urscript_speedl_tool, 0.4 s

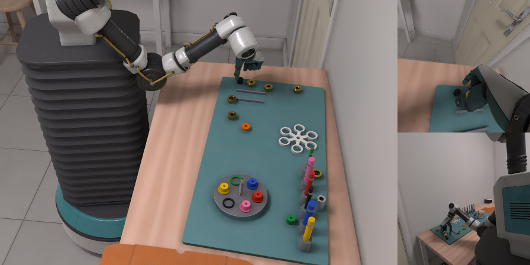R 149 910 1255, -17 98 12, 57 0 82, 25, tips 15 19 124, 15 75 125, 6 43 74, -10 40 66, -22 39 60. Base. Camera 970, 0 69 72, 100 0 0

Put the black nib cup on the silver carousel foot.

speedl(in_tool([-0.003, 0.002, 0.013, 0.00, 0.00, 0.00]), a=5)
rq_move(194)
set_thumb([0.000, 0.008, 0.000])
set_index([0.000, -0.006, 0.000])
set_middle([0.000, 0.000, 0.000])
set_ring([0.000, 0.000, 0.000])
set_little([0.000, 0.000, 0.000])
set_base([0.000, 0.000, 0.000])
